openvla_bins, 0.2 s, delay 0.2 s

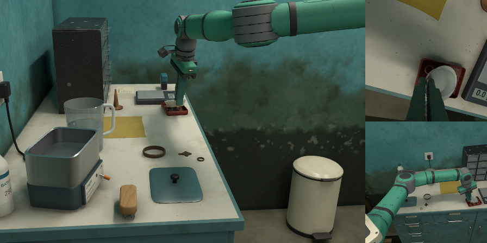R -14 -74 1441, -11 84 53, -35 -53 77, 4. Camera 474, 2 -94 -34

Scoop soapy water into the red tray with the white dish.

128 127 128 119 129 125 4
